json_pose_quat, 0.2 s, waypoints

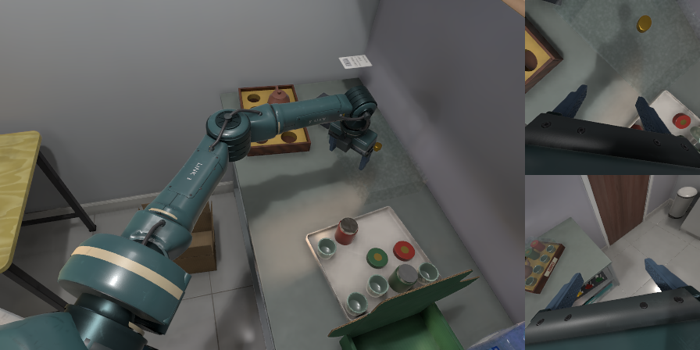R 455 -351 934, 77 2 -63, 3 -100 1, 110. L 313 765 782, 7 16 -99, 91 -41 0, 87. Base. Camera 275 107 1479, -18 58 -79, 95 33 2
{"right": {"position": [0.455, -0.351, 0.934], "rotation": [0.003, -0.903, -0.015, -0.428], "gripper": 0.110}, "left": {"position": [0.313, 0.765, 0.782], "rotation": [0.047, -0.837, -0.541, -0.072], "gripper": 0.087}, "base": [0.000, 0.000, 0.000]}

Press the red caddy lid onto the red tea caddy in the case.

{"left": {"rotation": [0.048, -0.837, -0.540, -0.071]}}
